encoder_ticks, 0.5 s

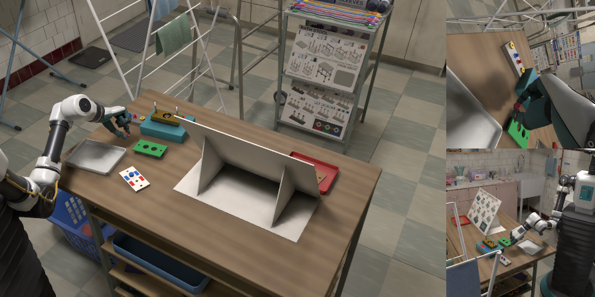R joints 20 0 95 -29 -76 -3, 529 -334 55, -4 -48 -88, 99 -15 4, 4, tips 15 34 124, 16 61 125, 6 45 65, -10 41 57, -22 41 52. Torso joints 360. Base. Camera -612 -786 993, 76 7 -65, 9 -100 -1
2281,2050,3131,1715,1184,2011,4,15,34,124,16,61,125,6,45,65,-10,41,57,-22,41,52,360,0,0,2048

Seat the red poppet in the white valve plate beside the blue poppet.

2222,2180,3286,1922,1036,2216,0,16,42,122,17,54,123,6,45,65,-10,41,58,-21,41,52,360,0,0,2048
